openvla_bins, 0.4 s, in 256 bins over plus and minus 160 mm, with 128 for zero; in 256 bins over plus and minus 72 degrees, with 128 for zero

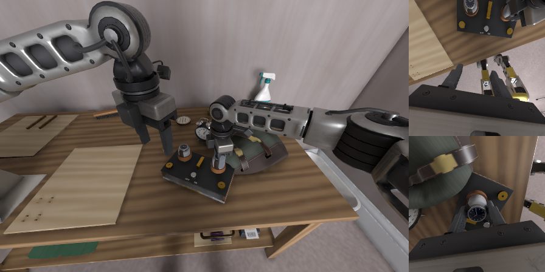R 53 85 532, 1 77 64, 19 63 -75, 46. L -110 17 333, 0 77 64, 86 32 -39, 62. Base. Head 10 40. Camera 1313, 0 -77 -64

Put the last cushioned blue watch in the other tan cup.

128 133 132 128 128 128 97 128 128 128 128 128 128 145 128 128 128 128 128
